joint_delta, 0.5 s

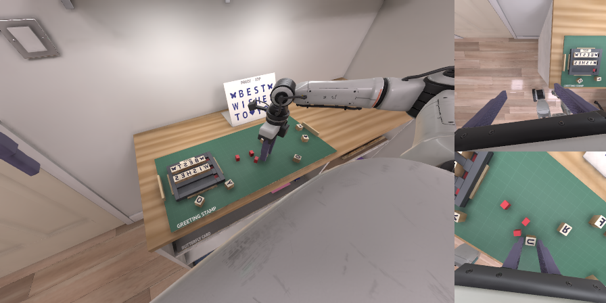R joints 94 82 -105 113 -94 80 13, 376 -408 35, 0 0 -100, 32 -95 0, 36. L joints 123 41 -98 95 -63 102 -125, 440 199 297, 0 0 -100, 0 -100 0, 128. Torso joints 325. Base. Camera 135 -46 493, 55 -39 -74, -58 -82 0

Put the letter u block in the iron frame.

R510504512505509520500485 L500501500501500500500500 B500500500
